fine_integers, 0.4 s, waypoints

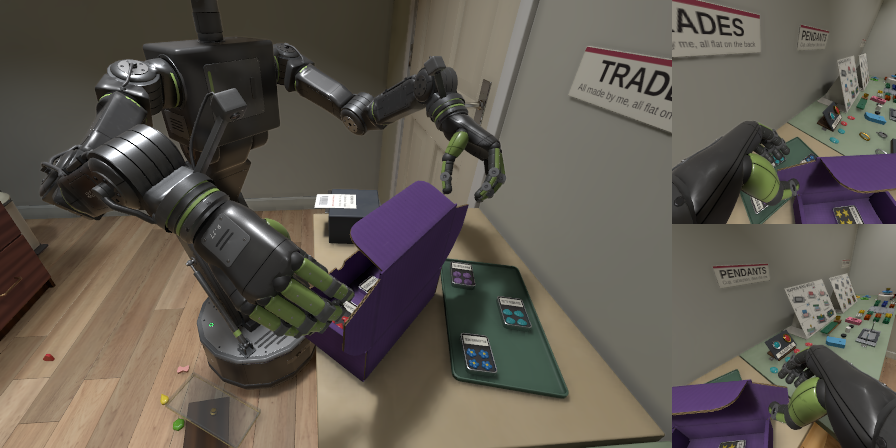R 707 -329 227, 32 60 -73, 93 -36 11, 36, tips 15 22 125, 21 73 126, 4 72 125, -12 73 121, -28 75 109. L 730 -5 219, 16 -65 -75, -98 -19 -5, 37, tips 15 -21 125, 21 -72 125, 4 -72 125, -12 -73 122, -28 -75 110. Base. Camera 879 -519 481, -53 63 -56, 76 65 0
70750,-32880,22728,-21546,-15516,-9395,3579,1525,2162,12462,2105,7263,12580,408,7218,12532,-1248,7291,12145,-2787,7477,10928,73047,-485,21855,19876,-16746,8049,3661,1453,-2066,12492,2100,-7214,12540,422,-7238,12543,-1222,-7298,12178,-2795,-7481,10956,0,0,0

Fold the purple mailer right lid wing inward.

72318,-33037,21572,-21412,-14868,-9043,3611,1529,2171,12463,2102,7268,12578,408,7239,12556,-1242,7329,12142,-2781,7493,10927,73033,-545,21897,19878,-16759,8035,3697,1460,-2019,12487,2097,-7219,12538,424,-7254,12549,-1220,-7303,12174,-2789,-7499,10956,1,16,-2
